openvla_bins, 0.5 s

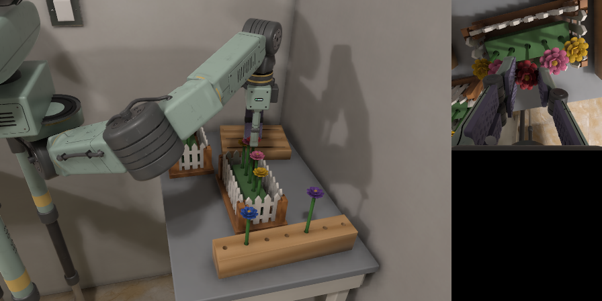R 70 -37 861, -2 83 56, 1 56 -83, 24. Camera 662, 3 -83 -55

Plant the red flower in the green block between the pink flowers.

128 125 126 128 129 128 101
